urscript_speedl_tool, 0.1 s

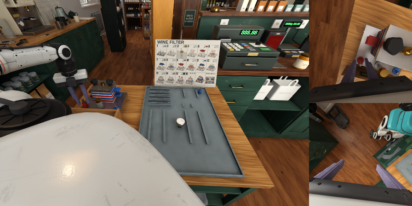R 482 86 -254, 0 100 0, -59 0 81, 128. L -375 440 512, 0 100 -1, 93 0 37, 34. Base. Head 54 41. Camera 506, 0 66 75, 100 0 0

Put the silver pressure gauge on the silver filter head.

speedl(in_tool([0.000, 0.000, 0.000, 0.00, 0.00, 0.00]), a=5) # right
rq_move(0) # right
speedl(in_tool([-0.022, 0.033, -0.201, 0.00, 0.00, -0.18]), a=5) # left
rq_move(187) # left
set_base([0.000, 0.000, 0.00])
set_head([0.00, 0.00])
